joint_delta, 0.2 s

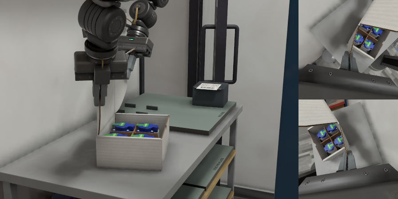R joints 101 29 -122 86 -31 12 -90, 654 -149 193, 26 47 -84, 89 -46 2, 2. L joints 90 20 -96 53 -65 21 -130, 695 164 193, 11 -42 -90, -98 -22 -1, 2. Torso joints 851. Base. Camera 573 1090 424, 1 -97 -24, -100 -1 0

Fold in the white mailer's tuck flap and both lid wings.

R499508515545486429575498 L482537549595503411618498 B500500500
